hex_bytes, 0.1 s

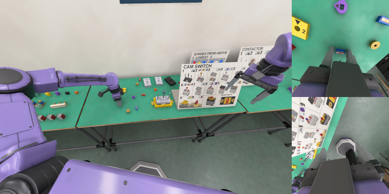R 425 328 289, 0 100 0, 65 0 -76, 94. L -193 566 421, 0 100 0, 33 0 -94, 43. Base. Camera 585, 0 77 63, 100 0 0

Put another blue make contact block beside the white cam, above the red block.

800800800800800800000800800800800800800F82800800800
